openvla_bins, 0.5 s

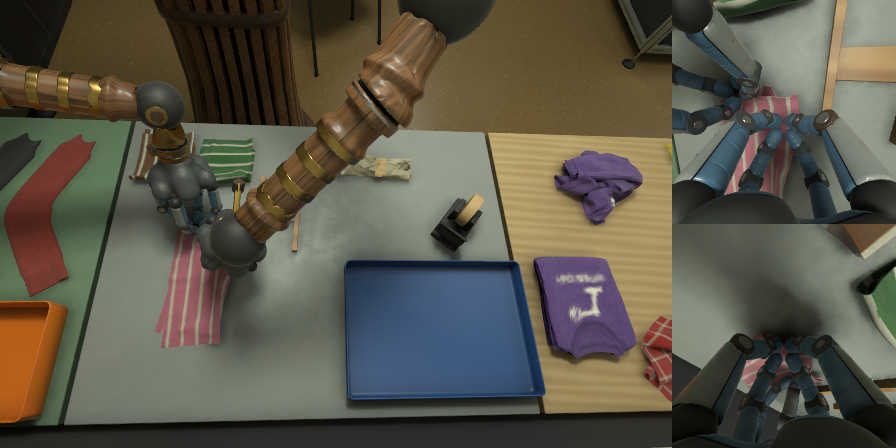R -321 -2 817, -5 72 69, 100 2 5, 14, tips 0 -17 179, 16 0 179, 0 17 179, -17 0 179. L -239 49 801, -33 9 94, 71 -63 31, 13, tips 0 17 179, 17 0 179, 0 -16 178, -17 0 179. Base. Camera 800, 7 -37 -93

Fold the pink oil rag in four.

119 130 127 128 128 128 18 128 128 128 130 128 128 128 128 128 128 128 128 136 129 128 128 128 128 18 128 128 128 128 128 128 128 128 128 128 128 128 128 128 128
